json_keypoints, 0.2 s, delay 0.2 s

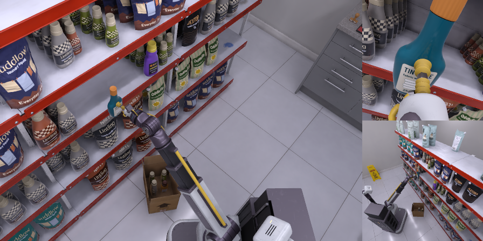R 564 -473 1243, 77 -63 -8, -50 -67 55, 0. Camera 436 368 2390, -11 -55 -83, -99 5 10
{"arm": {"points": [471.3, -397.4, 1252.5, 568.8, -466.4, 1237.7, 558.9, -479.9, 1248.6]}}

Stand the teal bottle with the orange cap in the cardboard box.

{"arm": {"points": [470.3, -397.4, 1210.1, 567.9, -466.5, 1195.5, 557.9, -479.9, 1206.4]}}
